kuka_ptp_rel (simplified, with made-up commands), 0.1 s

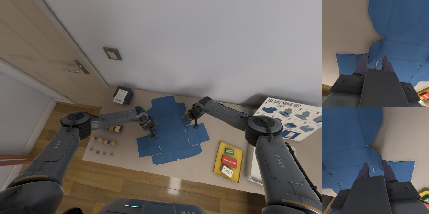R joints 62 23 -111 60 -47 -3 112, 477 -185 942, -3 10 -99, 31 -94 -10, 41. L joints 51 23 -99 78 -51 -27 154, 387 86 942, 3 -10 -99, 31 -95 10, 41. Torso joints 734. Base. Head 5 69. Camera 216 5 1841, 36 3 -93, 9 -100 0

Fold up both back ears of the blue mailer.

R: PTP_REL {A1 -0.15, A2 0.33, A3 0.85, A4 1.03, A5 0.18, A6 1.10, A7 0.33}
R: GRIP(40.1)
L: PTP_REL {A1 0.36, A2 -0.19, A3 -0.35, A4 0.43, A5 1.89, A6 0.69, A7 -0.21}
L: GRIP(39.9)
